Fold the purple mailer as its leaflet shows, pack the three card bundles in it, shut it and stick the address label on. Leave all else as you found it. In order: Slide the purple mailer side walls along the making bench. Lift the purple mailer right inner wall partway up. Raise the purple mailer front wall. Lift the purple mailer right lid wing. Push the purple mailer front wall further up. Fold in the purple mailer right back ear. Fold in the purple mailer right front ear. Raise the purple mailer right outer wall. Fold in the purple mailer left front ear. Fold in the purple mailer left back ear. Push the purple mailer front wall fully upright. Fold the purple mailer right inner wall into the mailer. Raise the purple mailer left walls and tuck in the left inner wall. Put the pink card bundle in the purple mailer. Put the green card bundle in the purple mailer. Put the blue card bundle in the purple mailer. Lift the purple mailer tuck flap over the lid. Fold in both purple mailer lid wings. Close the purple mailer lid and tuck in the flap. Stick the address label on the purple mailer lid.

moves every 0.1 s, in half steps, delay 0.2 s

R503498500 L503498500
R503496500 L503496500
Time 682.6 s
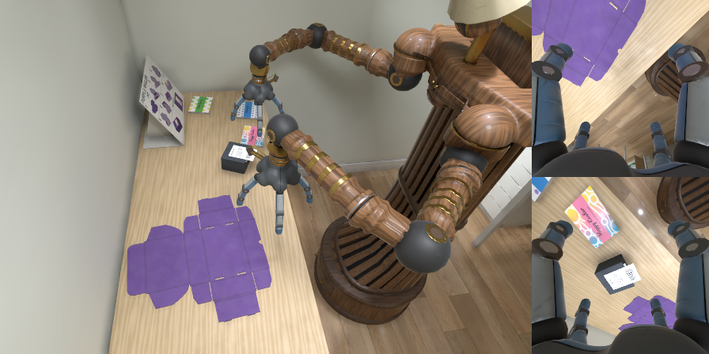C548 R506724547500600500508500400195t500390679i609500679m500609679r391500679e571667627 L521705414500600500492500600195t500610679i610500679m500390679r390500679e594649341

R503490500e496494496 L503490500e494494503
R501480499e496484496 L503480500e494484503
R501472499e496474496 L503472500e494476503
R503466500e496468496 L503466500e494470503
R503456500e496460496 L503458500e496460504
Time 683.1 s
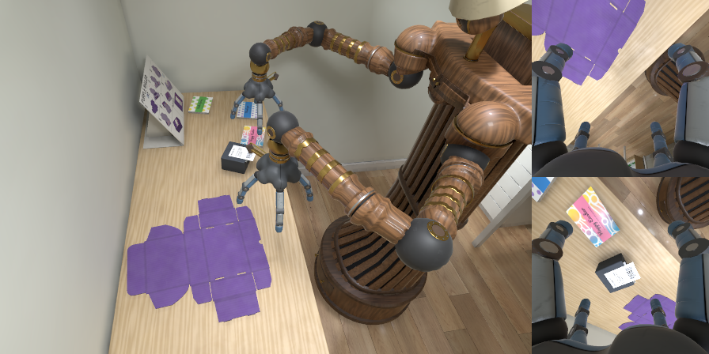C548 R506721546500600500508500400195t500390679i609500679m500609679r391500679e571665627 L521702414500600500492500600195t500610679i610500679m500390679r390500679e594646341

R503450500e496460496 L503450500e494460506
R503452500e494462494 L503452500e493464504
R503452500e494460494 L501452501e493460504
R503456500e496460496 L501456501e494458503
R503456500e496458496 L503456500e494458503
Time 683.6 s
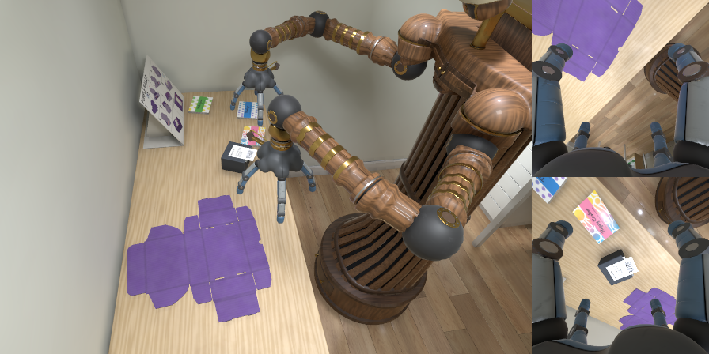C548 R506709546500600500508500400195t500390679i609500679m500609679r391500679e571654627 L521690414500600500492500600195t500610679i610500679m500390679r390500679e594636341

R503456500e496458496 L503456500e494460503
R503456500e496458496 L503456500e494460503
R503452500e496456496 L503452500e494458503
R501452501e496456496 L501452499e494456503
R501452501e494458494 L503454500e494458503
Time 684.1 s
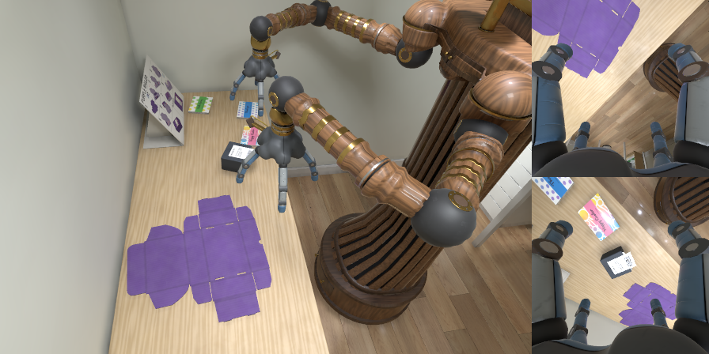C548 R506697546500600500508500400195t500390679i609500679m500609679r391500679e571642627 L521678414500600500492500600195t500610679i610500679m500390679r390500679e594623341

R503454500e494458494 L503454500e494460503
R503454500e494458494 L503454500e494458503
R503456500e494458494 L503454500e494458503
R503456500e494458494 L503456500e494458503
R503456500e494458494 L503456500e494460503
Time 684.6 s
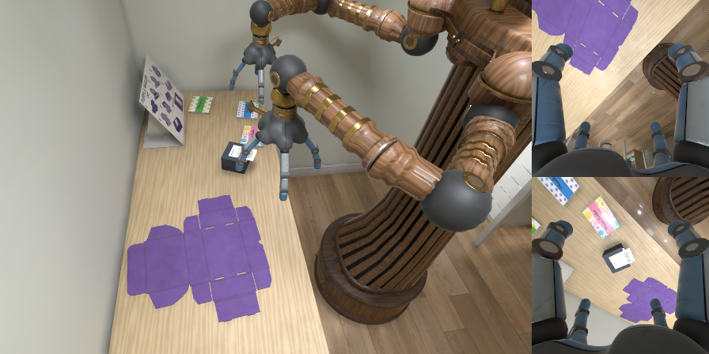C548 R506684547500600500508500400195t500390679i609500679m500609679r391500679e571629627 L521665414500600500492500600195t500610679i610500679m500390679r390500679e594611341

R503454500e494458494 L503454500e493458504
R503452500e494456494 L503452500e493458504
R503452500e494456494 L503454500e493458504
R503456500e494458494 L503456500e494460503
R503454500e494458494 L503454500e494458503
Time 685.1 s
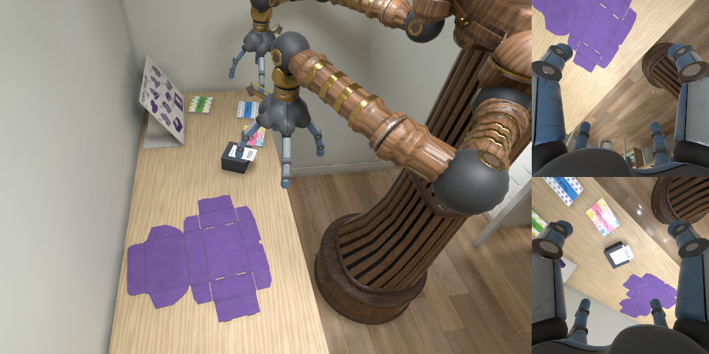C548 R506671547500600500508500400195t500390679i609500679m500609679r391500679e571616627 L521652414500600500492500600195t500610679i610500679m500390679r390500679e594598341

R503454500e494458494 L503454500e493458504
R503456500e494458494 L503456500e493458504
R503462500e496460496 L503462500e494462503
R503468500e496466496 L503468500e494466503
R503476500e494476494 L503476500e494478503
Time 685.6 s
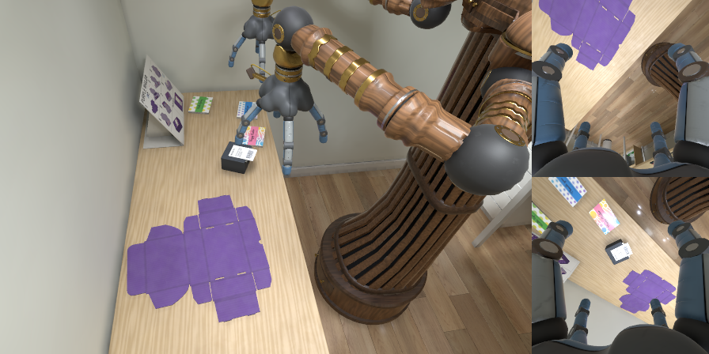C548 R506660547500600500508500400195t500390679i609500679m500609679r391500679e571604627 L521641414500600500492500600195t500610679i610500679m500390679r390500679e594586341

R503484500 L503486500e494490503
hold
hold
hold
B502505501
B506515503
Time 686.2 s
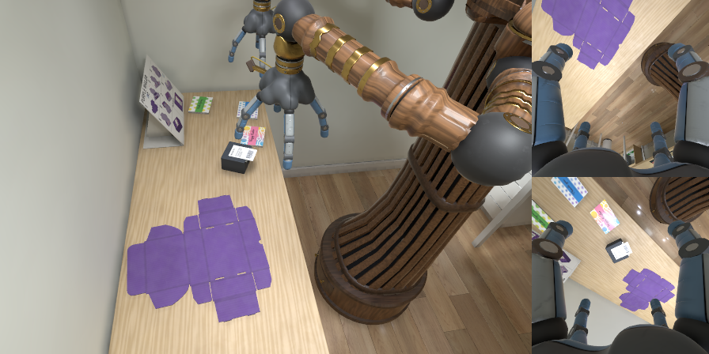C548 R506656547500600500508500400195t500390679i609500679m500609679r391500679e571598627 L521637414500600500492500600195t500610679i610500679m500390679r390500679e594580341

B512528505
B516539508
R498498482 B520548510
B522553511
B523555511
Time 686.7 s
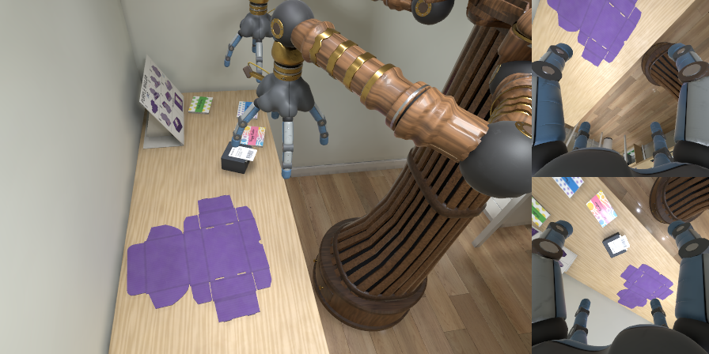C548 R502656534500600499510499400195t500390679i609500679m500609679r391500679e565598614 L519636402500600499490501600195t500610679i610500679m500390679r390500679e593580328

B521552510
B519546509
B515537508
B511527505
B505514503
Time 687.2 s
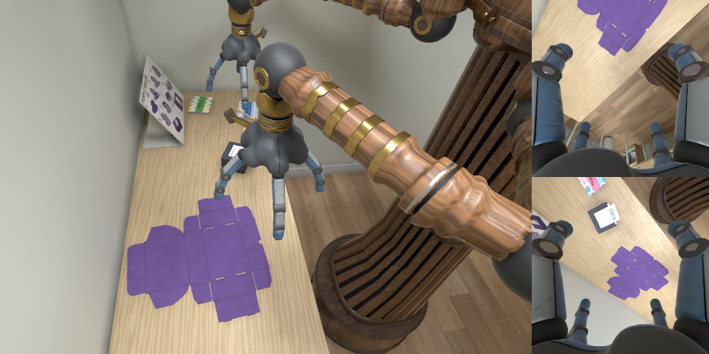C548 R490655494500600500514500401195t500390679i609500679m500609679r391500679e552598580 L513637363500600500486500599195t500610679i610500679m500390679r390500679e590580295

hold
hold
hold
hold
hold
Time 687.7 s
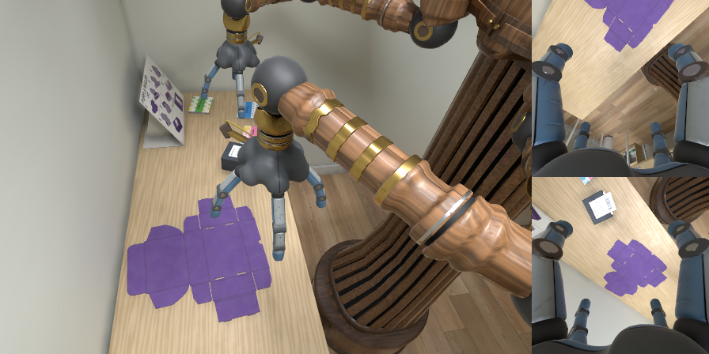C548 R489655486500600500515500401195t500390679i609500679m500609679r391500679e549598572 L513636355500600500485500599195t500610679i610500679m500390679r390500679e590580287

hold
hold
hold
hold
hold
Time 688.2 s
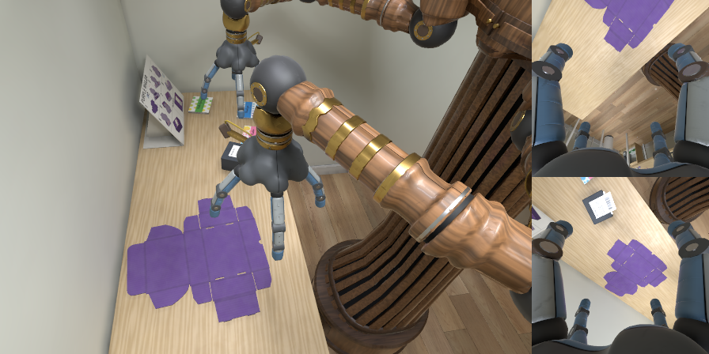C548 R488656486500600500515500401195t500390679i609500679m500609679r391500679e548598571 L512637355500600500485500599195t500610679i610500679m500390679r390500679e590580287

Lt500491504i495500502m500505502r505500502
Lt500455512i483498507m500517507r517499507
Lt500417508i445496512m499555512r555497512
Lt500393487i434495509m499566509r566497509
Lt500410472i438497502m499561502r562498502
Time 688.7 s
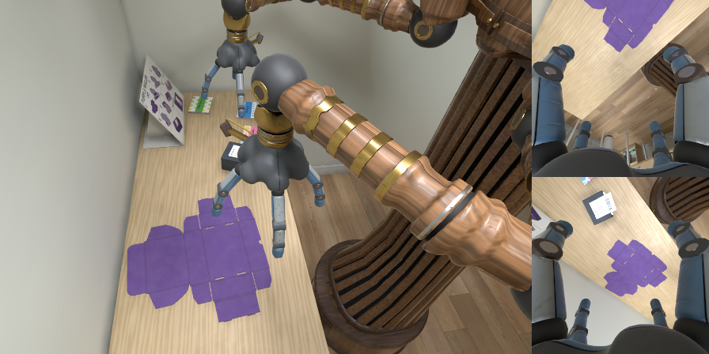C548 R488655486500600500515500401195t500390679i609500679m500609679r391500679e548598571 L512637356500600500485500599179t500595685i604500681m500396681r396500681e590580287

Lt500449475i466498498m500534498r534499498
Lt500481488i492499499m500508500r508499500
Lt500494496i500500499m500500499r500500499
Lt500504503i496502491m500504490r504501490
Lt500515510i493504470m501507469r507503469
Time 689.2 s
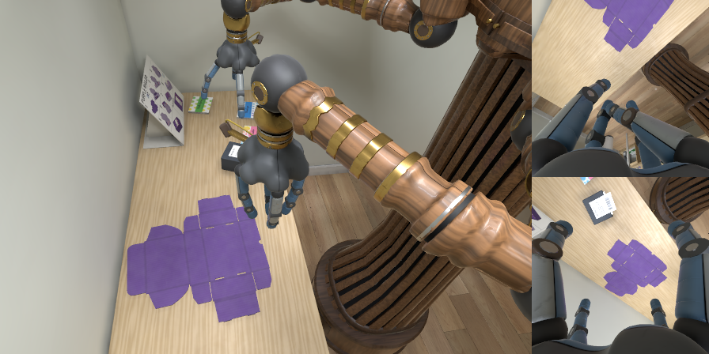C548 R488655486500600500515500401195t500390679i609500679m500609679r391500679e548598571 L512637355500600500485500599000t500477664i534495689m499466690r466497690e590580287

Lt500521514i500505450m501499450r499503450
Lt500518511i508503456m501499457r492502456
Lt500510506m500497470
Lt500505502i505500492m500495493r495500492
Lt500504502i503500497m500496496r497500497
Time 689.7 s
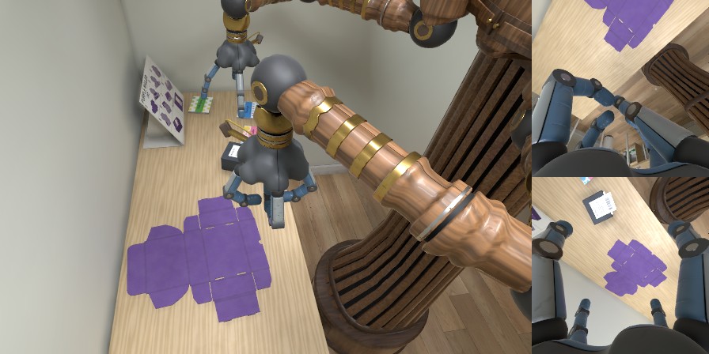C548 R488655486500600500515500401195t500390679i609500679m500609679r391500679e548598571 L512637355500600500485500599004t500494676i528500642m500471643r472500641e590580287

Lm500498497
Rt500509504i495500502m500495502r505500502 Lr499500499
Rt500544512i477502509m500477509r523501509
Rt500583508i450503512m499450512r550502512
Rt500607487i440505509m499440509r560503509
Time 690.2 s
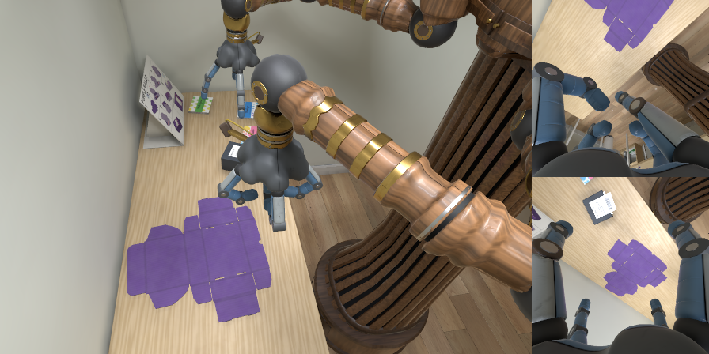C548 R488655486500600500515500401191t500396682i607500680m500607680r393500680e548598571 L512637355500600500485500599015t500500679i534500632m500466632r466500632e590580287

Rt500590472i445504502m499445502r555503502
Rt500551475i468502499m500468499r532502499
Ri491500500m500492500r508501500
Rt500506495i499500499m500499499r501500499
Rt500495504i494498490m500493490r506498490
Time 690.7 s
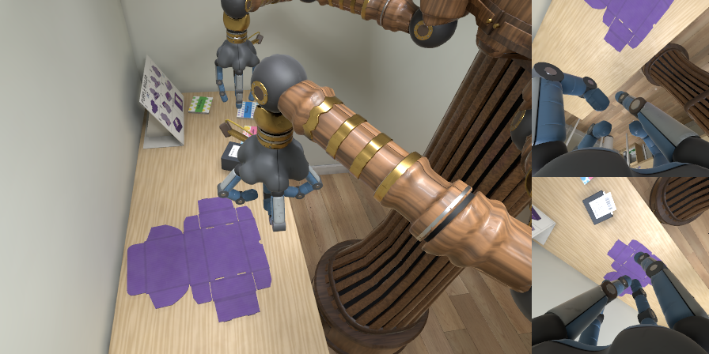C548 R488655486500600500515500401000t500520667i539505690m499539690r461504690e548598571 L512637355500600500485500599015t500500679i534500632m500466632r466500632e590580287

Rt500484511i490496469m501486468r510497469
Rt500479513i498495449m501496450r502497449
Rt500483510i506497455m501504456r494498455
Rt500487508m501498468r495499475
Rt500494503i505500495m500506493r495500495
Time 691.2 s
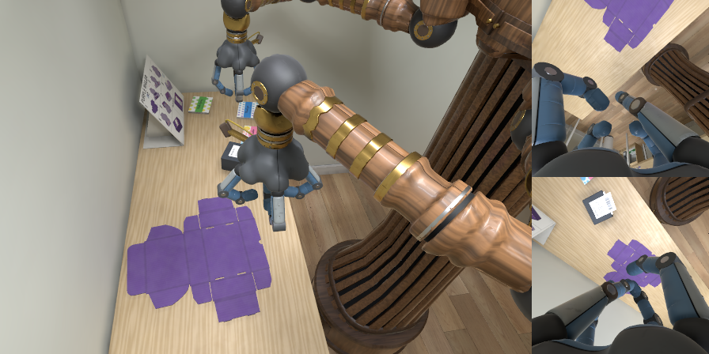C548 R488655486500600500515500401000t500516669i525501659m499532666r475501659e548598571 L512637355500600500485500599015t500500679i534500632m500466632r466500632e590580287

Ri503500497m500504496r497500497
L503500500
R493520493499502501500 L494524500500504500500
R478552482499508504500m500501499 L480560500500512500500
R468574475499512504500 L469584501500516500500
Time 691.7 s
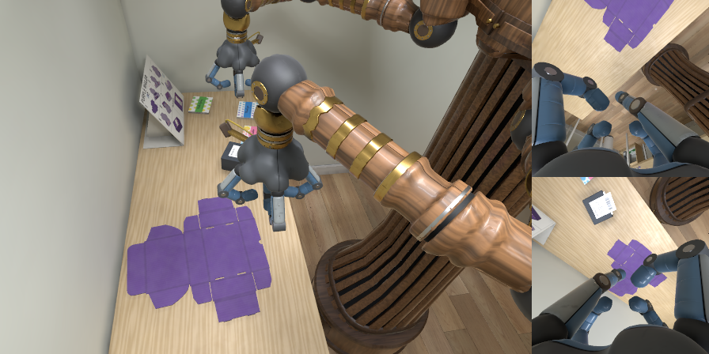C548 R488655486500600500515500401014t500500678i534500633m500534633r466500633e548598571 L512637355500600500485500599015t500500679i534500632m500466632r466500632e590580287

R466578475499512504500e483542475 L466592498500516500500e476548510
R467576476499510507500e483538472 L467592499500516503500
R470574476497510509500e484544471 L472588500500516503500
R471574475496512507500e484548468 L475586500499516501500
R471576475496512507500e485542469 L472586500500516503500
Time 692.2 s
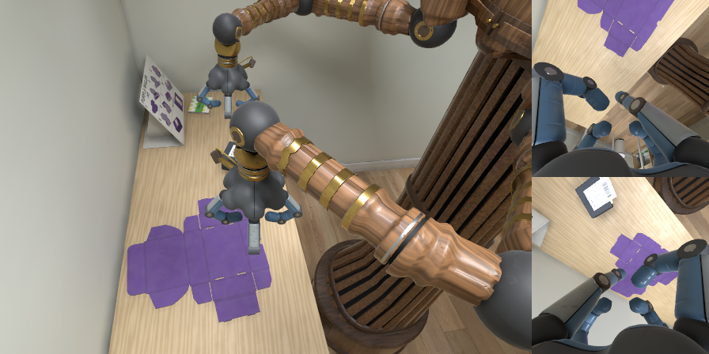C548 R479674480497600499506499400015t500500678i535500632m500534632r466500632e544608565 L504659355501600500499500600015t500500679i535500632m500466632r466500632e585592289

R470576476499510507500e485542466 L469588501500518503500
R468576475499510507500e487544465 L469590501500518503500
R467576474497512509500 L469590501500516503500
R468576475497512509500 L470588499500516503500
R469574478497512506500 L470588499500516503500e472548532
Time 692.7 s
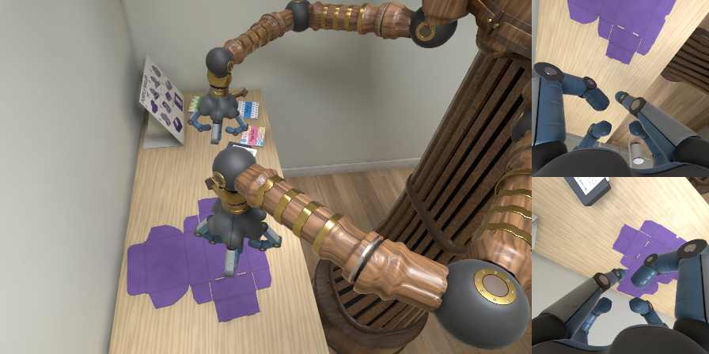C548 R470696473492600497495497400015t500500678i535500632m500534632r466500632e540620557 L495684355501600500515500599015t500500679i535500632m500466632r466500632e579606293

R470576476497512506500 L469588501499516501500e471544536
R467576476497510509500 L469588501500516503500e472548537
R466576475497510509500 L469588501500518503500e478550537
R468576475497512509500 L469588501500518503500e472546543
R468576475497512509500 L469588501500516503500
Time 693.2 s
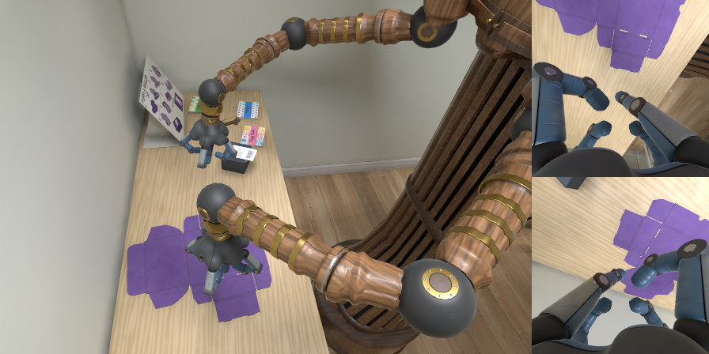C548 R460717466487599496485494401015t500500678i535500632m500534632r466500632e538632547 L486709355501600500530499595015t500500679i535500632m500466632r466500632e573619301

R468574475497512509500 L469588501499516504500
R468574475499512507500e493538435 L469588501499516504500
R468574475499510507500e493532432 L469588501500516503500
R467574476497510509500e496534429 L469588501500516503500
R471574478497510509500e499536426 L472586500500516503500
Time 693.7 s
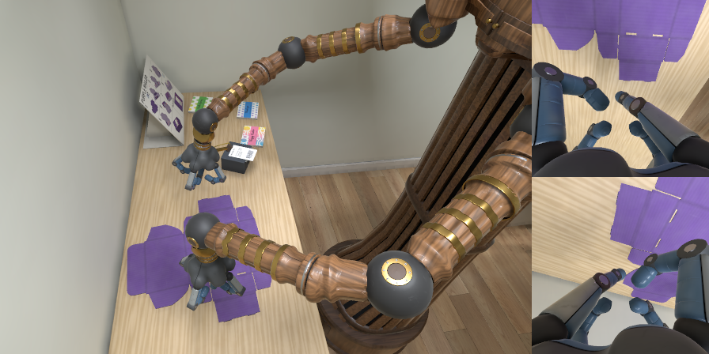C548 R450739459482598496474492404015t500500678i535500632m500534632r466500632e536643532 L476734355501600500546499589015t500500679i535500632m500466632r466500632e567632313

R476572479499510507500e500534422 L472584500497516503500
R484568485497508506500e503532428 L480578503497512503500
R496562490e508528443 L494570506
R503540497499502504500 L504546504
R506514500 L506516503
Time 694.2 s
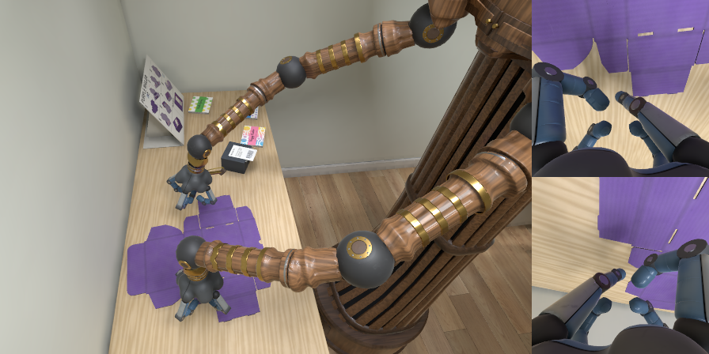C548 R442760453478597496466489407015t500500678i535500632m500535632r466500632e536652515 L468759356501600500558499581015t500500679i535500632m500466632r466500632e560644332

L503498500500500503500
hold
R503498500
hold
hold
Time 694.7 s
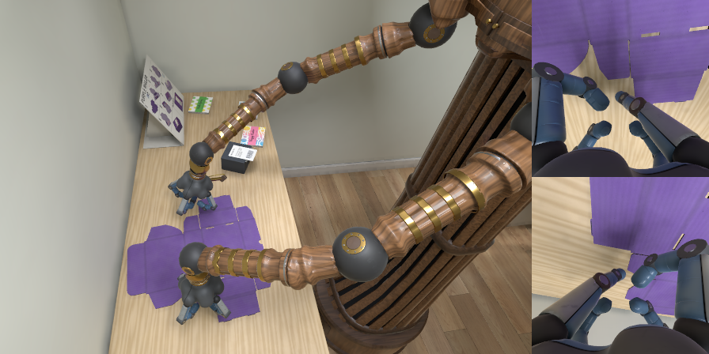C548 R442766453476597496466488407015t500500678i535500632m500535632r466500632e537654512 L468765356500600500559500581015t500500679i535500632m500466632r466500632e560648335

R504496499 L504494501
hold
hold
hold
R509518503 L507520507
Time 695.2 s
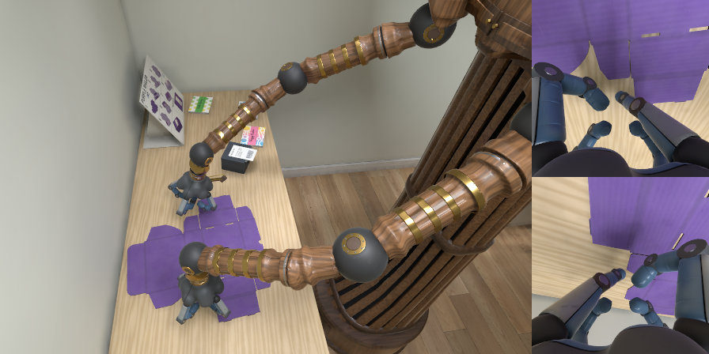C548 R442766452476597496466488407015t500500678i535500632m500535632r466500632e537654512 L468765356500600500559500581015t500500679i535500632m500466632r466500632e561648335

R514536503 L513540513
R516536501 L514538514
R516522498 L511522511
R523508494 L516508515
R531498494 L522498521e501498499
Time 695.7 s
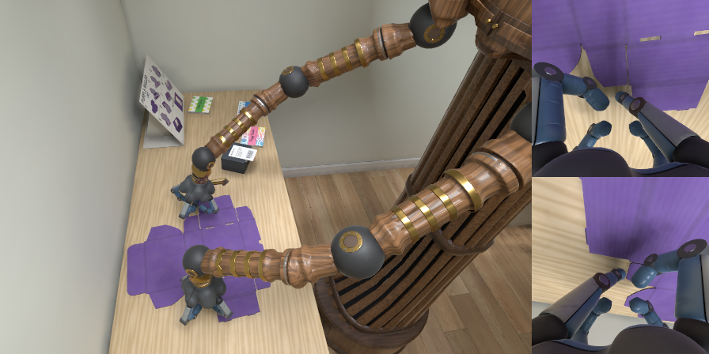C548 R444773453476597496465488407015t500500678i535500632m500535632r466500632e539658510 L470772358500600500559500581015t500500679i535500632m500466632r466500632e561652340

R532498498 L524498515
R531500505t500499501 L524498510
R534500508 L527498507
R538498509e505502524 L528498505
R544500509 L534498505
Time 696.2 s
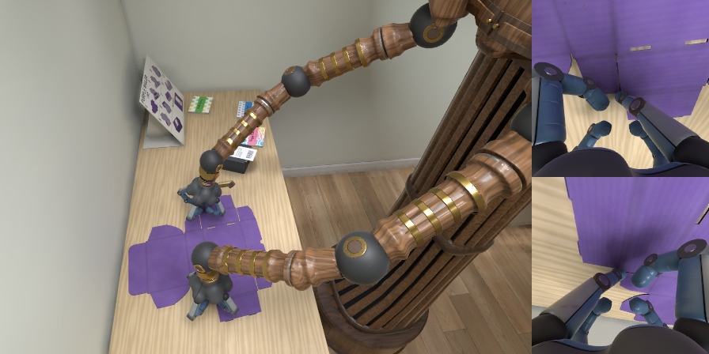C548 R451773452476597496466488407014t500501678i535500632m500535632r466500632e541659516 L474773362500600500559500581014t500499679i535500632m500466632r466500632e563652335

R545500511 L535498506
R548500511t500498501 L537498508
R551500510 L540498508e512500481
R554500510 L540498508e512498481
R553500512 L540498508e514502483
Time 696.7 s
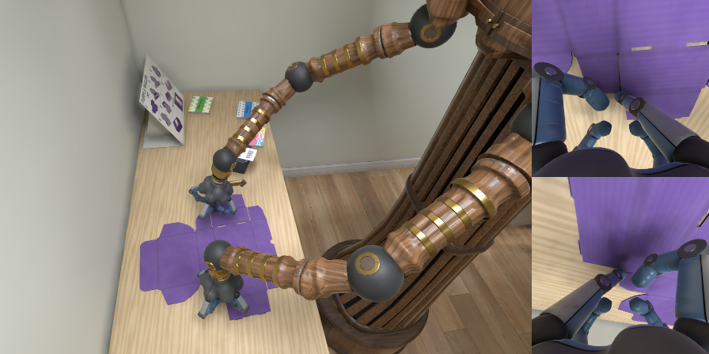C548 R462773454475597496466487407014t500501678i535500632m500535632r466500632e545661527 L483773363500600500559500581014t500500679i535500632m500466632r466500632e568652326

R553500512 L541498509e514504486
R553500512t500498501 L540498508e514504486
R550500512 L535500506e513504487
R547500509t500498501 L534498508
R543500508 L533498507
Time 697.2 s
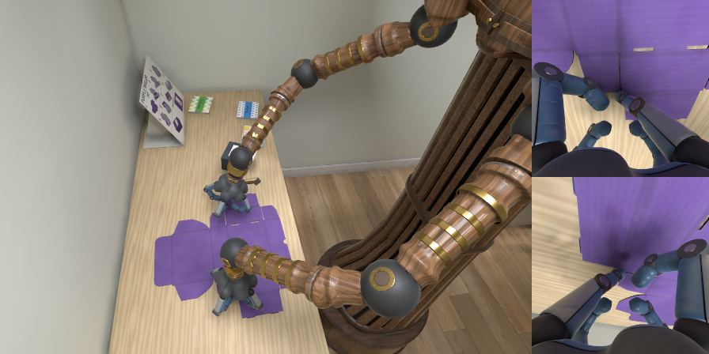C548 R476773457475597496466487407015t500500679i535500632m500535632r466500632e551664537 L494773365500600500559500581014t500500679i535500632m500466632r466500632e573652319

R538500509 L530500507
R533500507e506500508 L526500505
R526500505 L520498505
R516500504 L511498503
hold
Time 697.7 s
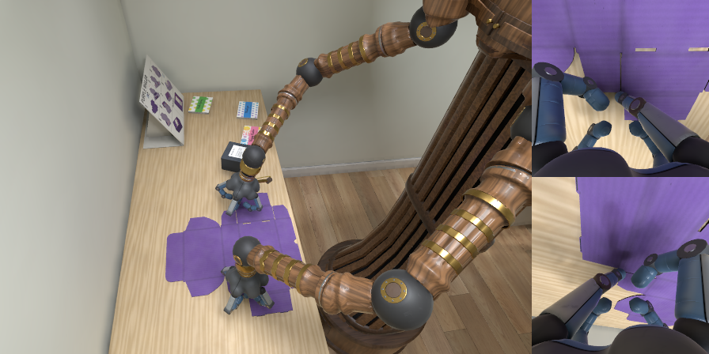C548 R487773459476597496466487407015t500500679i535500632m500535632r466500632e556666544 L502773367500600500559500581014t500499679i535500632m500466632r466500632e577653314

hold
hold
B496500501
Rt500497502 B484500501
Lt500502500 B468499502
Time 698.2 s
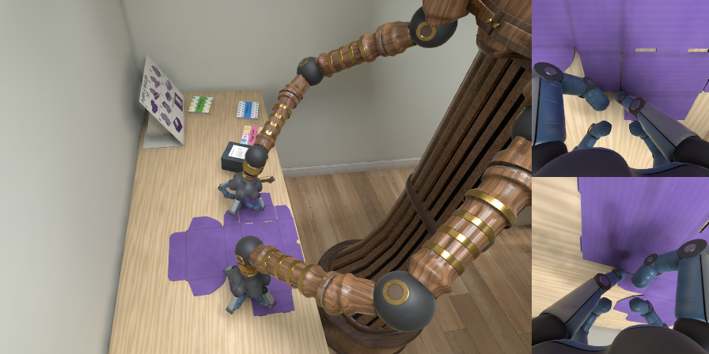C548 R489773460476597496466488407015t500500678i535500632m500535632r466500632e557666545 L503773367500600500559500581014t500499679i535500632m500466632r466500632e578653314

B457498502
Lt500505502 B453498503
Rt500495503 Lt500503502 B458499502
Rt500496502 Lt500499500 B471499501
Rt500498501 Lt500499500 B488500501
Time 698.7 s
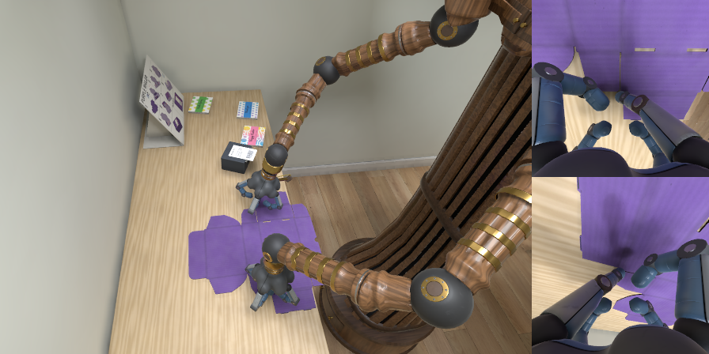C548 R509772462476597496466487407017t500498680i535500632m500535632r466500632e574666548 L524772369500600500558500581016t500501678i535500632m500466632r466500632e597652316

Rt500500499
Rt500499500
Rt500499500
R508500500t500499500
Lt500504502
